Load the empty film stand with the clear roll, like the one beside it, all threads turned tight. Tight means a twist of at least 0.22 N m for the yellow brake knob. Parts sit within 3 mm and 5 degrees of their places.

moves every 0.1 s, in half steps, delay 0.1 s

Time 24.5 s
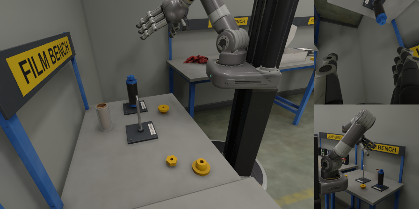C528 R499517459443563552423481439152t500408676i530590678m500590678r470590678e556457519

hold
B495500500
B481500500
B466500500
B458500500
B460500500
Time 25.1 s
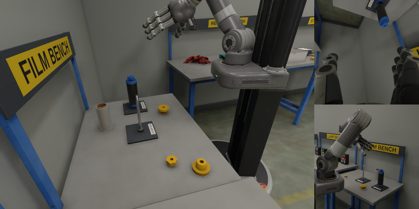C528 R512517458443563552423481439152t500408676i530590678m500590678r470590678e569457518

B472500500
hold
hold
hold
hold
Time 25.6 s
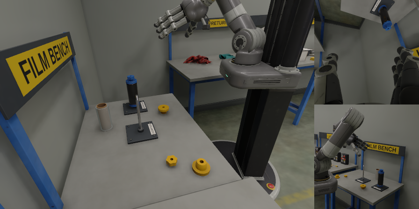C528 R518517457443564552423481439152t500408676i530590678m500590678r470590678e576457517

hold
hold
hold
Ri500503499r500503499
Ri500513494r500513494
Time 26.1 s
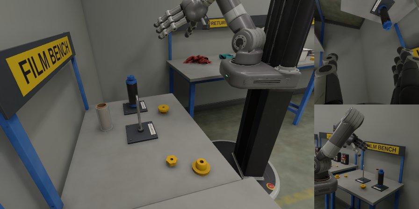C528 R519517457443563552423481439152t500408676i530591678m500590678r470591678e576457517

Ri500520490r500520490
Ri500528482r500528482
Ri500522485r500522485
Ri500515489r500515489
Ri500507494r500507494
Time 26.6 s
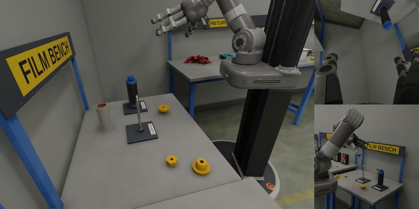C528 R519517457443563552423481439152t500407676i530622659m500590678r470622659e576457517

hold
Rt500501500i500501499m500499500r500501499
R500506488498502500500t500509500m500491500
R504518469492508501500t500512500m500488500
R505532447486514502500t500511500m500489500e461492453
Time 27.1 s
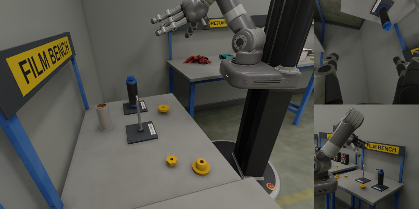C528 R520519454444565552422479441144t500415677i530622659m500582679r470622659e573457514

R506544426478520501500t500509499m500490499e464482432
R509550418474524502500t500508499m500489499e458486429
R509548418472524502500t500507500m500489500
R507548422470524502500t500507500m500488500
R506548426470524502500t500507500m500488500
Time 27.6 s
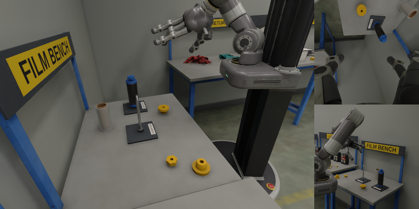C528 R522532433453575548412467466116t500426676i530623659m500566678r470623659e559456496

R506548428470524502500t500508500m500488500e424544464
R506546430470524502500t500508500m500488500e425552470
R507544432470524502500t500508500m500488500
R507542434470524502500t500509500m500488500
R507542434472524502500t500509500m500488500
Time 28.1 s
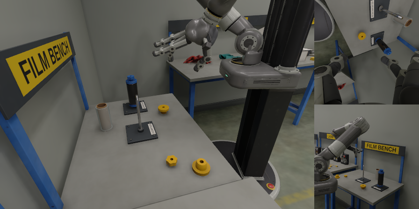C528 R524544414462585536409459499087t500437676i530623659m500547678r470623659e541468486

R507542436472524500500t500510500m500488500e442562474
R507542436470524502500t500510500m500495500e444566478
R505542439470524502500t500510500m500495500e452564476
R507542438472524502500t500511500e456564474
R507542436472526502500t500511500
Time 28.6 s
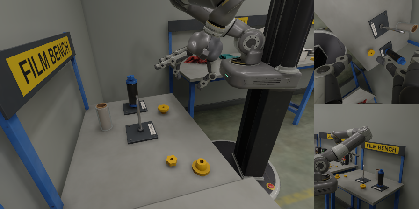C528 R526556396467592522413462531063t500450676i530623659m500537678r470623659e527485477

R507542436472526502500t500512500
R509542436472524504500t500503499i500501499m500493499r500501499
R509544434470524504500t500509498i500498501m500483496r500498501e470568470
R509546432470524502500t500503499i500502498m500498499r500502498e471574470
R508548430472524502500t500503500i500505496m500506501r500505496e477572463
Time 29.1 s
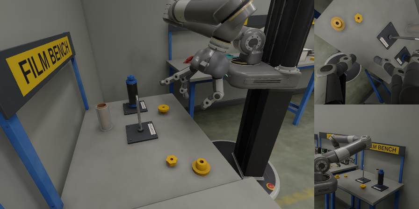C528 R529569377469595505425472560040t500462675i530619662m500525676r470619662e519502468

R510548428472526504500i500503497r500503497
R510552426470526504500i500504496r500504496
R509556422470524504500
R510552426474522502500e494566454
R509548434478518501500e498560458
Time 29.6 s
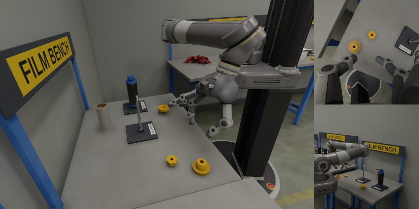C528 R532583356466593489443489581050t500462676i530624657m500535678r470624657e516520454

R506538455484512502500e500548470
R503530479
R501518494496500501500
R500508500498500500500
hold
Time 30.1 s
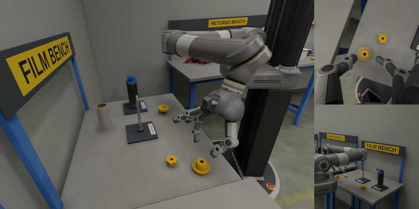C528 R533590349465592484448495585050t500462676i530624657m500535678r470624657e515528450

hold
R500502500
R495514497
R491528493
R491536493
R493536495
